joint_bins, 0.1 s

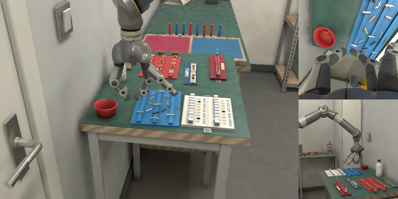R joints -1 55 -35 85 21 60 113, 644 -237 81, 1 0 -100, -100 -8 -1, 8, tips 0 -17 176, 30 117 163, 0 14 178, -30 125 157. Torso joints 808. Base. Camera 636 616 536, -4 -87 -49, -100 5 -1

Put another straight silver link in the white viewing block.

125 120 126 146 134 118 130 14 128 128 128 128 128 128 128 128 128 128 128 128 128 128 128 128
